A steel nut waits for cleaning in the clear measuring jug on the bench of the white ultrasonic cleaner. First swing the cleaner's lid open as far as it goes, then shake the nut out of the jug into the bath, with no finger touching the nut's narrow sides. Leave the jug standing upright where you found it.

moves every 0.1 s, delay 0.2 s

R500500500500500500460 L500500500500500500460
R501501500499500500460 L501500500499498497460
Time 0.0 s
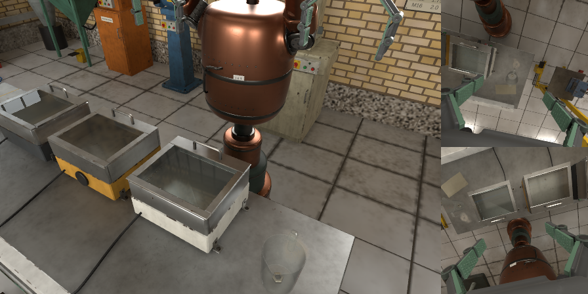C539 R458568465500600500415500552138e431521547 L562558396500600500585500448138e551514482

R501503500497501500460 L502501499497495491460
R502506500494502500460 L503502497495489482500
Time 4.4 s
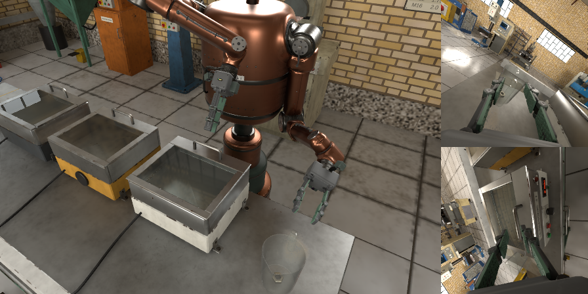C539 R495650461469577444536564568032e442554511 L567687394450516415414478547052e586693537

L499523502492503487500
L500511501
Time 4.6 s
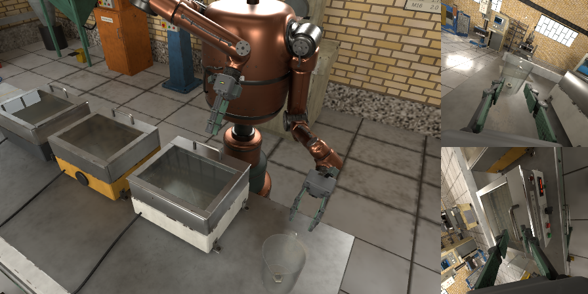C539 R496652461467577445539564566032e444556509 L567695394449518416414493551052e591692539

hold
hold
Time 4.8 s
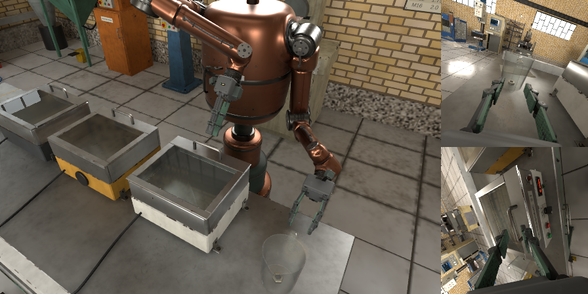C539 R496653462466577445540564565032e445557509 L567697394449517416415499552052e593692539

hold
R500501499 L499500499
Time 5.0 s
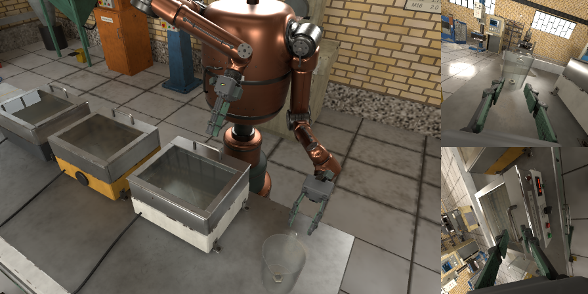C539 R496653462466577445540564565032e445557509 L567698395449517416415500552052e593692539

R498505495 L495499493
R495510490 L491499486
R492516486 L486500479
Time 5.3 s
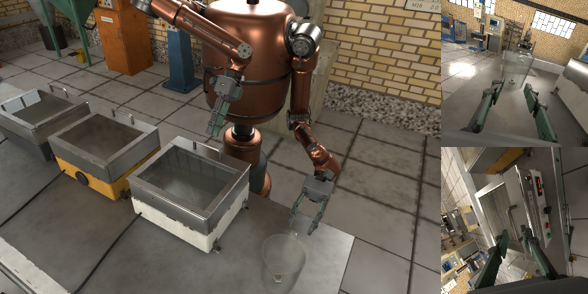C539 R496653461466577445540564565032e445557509 L567698394449517416415500552052e593692539

R490521483 L484502474
R490522483 L483503473
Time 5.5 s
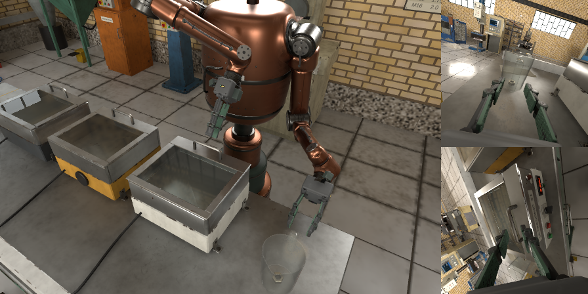C539 R495655459466577445540564565032e445559508 L565698392449517416415500552052e592693536

R491521484500500500468 L485504475500499500460
R493515489 L489503481500499499460
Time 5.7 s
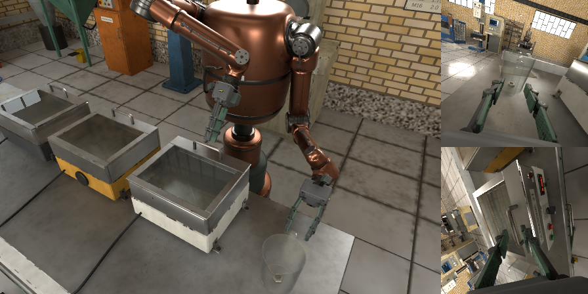C539 R493659457466577446540564565032e444561507 L563698387448517416415500552052e590693532

R495510493 L492502488500500499460
L496501494500500500460
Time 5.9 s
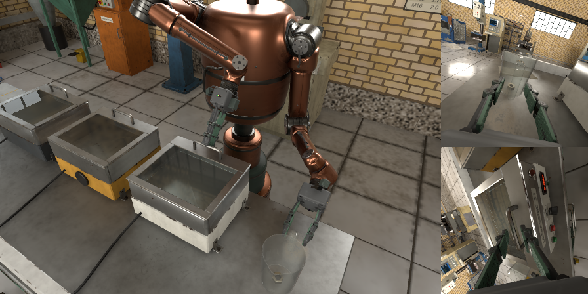C539 R492662454466577446540564565025e444563507 L561699384449517416415500552047e588693529

R499501499 L498501498500500500460
R498491498501500499500e497492504
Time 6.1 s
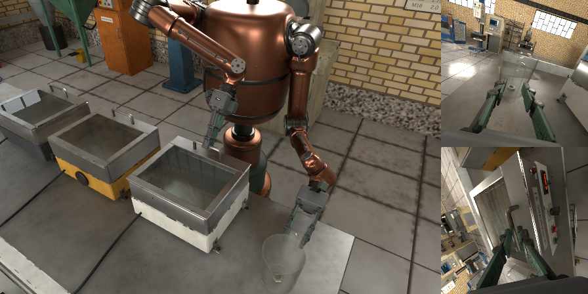C539 R492663454466577446540564565012e443564507 L560699382449517416415500552031e587693527

R497480495502500498500 L500498500
R494463490504500497500 L500491500
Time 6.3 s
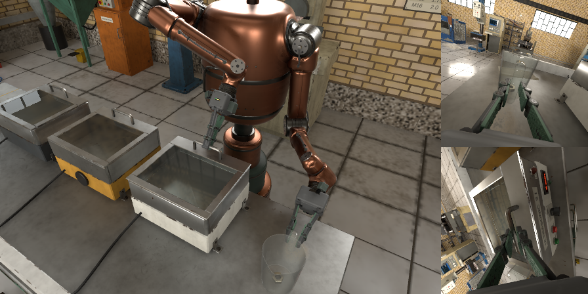C539 R492663454466577446540564566011e443564507 L560699382449517416415500552021e587693527

R490447484506500496500 L500481500
R486437477507500495500 L500465500
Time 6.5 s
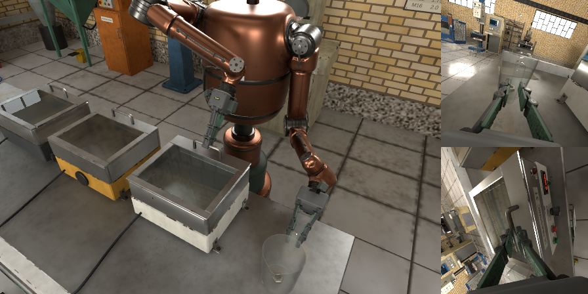C539 R491659453468579448541561567011e441562508 L560699382449517416415500552021e587693527

R482432471507500495500 L499454501
R478433465507500495500 L498445502499501501500
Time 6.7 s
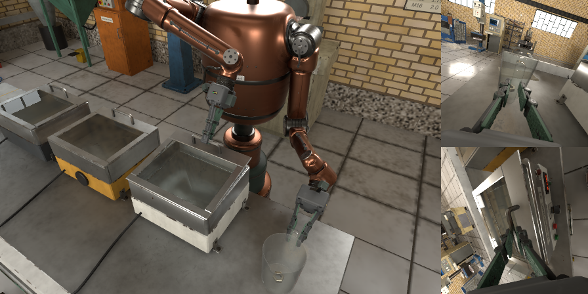C539 R490651451470582452543557570011e437558511 L560695382449518416415500552020e586693527

R475436460507500495500 L497443504499502501500
R473441455507500495500 L496443506498504501500
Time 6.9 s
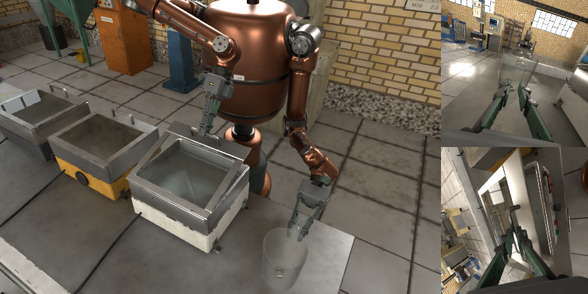C539 R488641447472586456544552573011e434555515 L560687383449518416415500552020e585693525

R471447453507500495500 L494444508497506502500
R473457456506500495500 L492447511497508502500
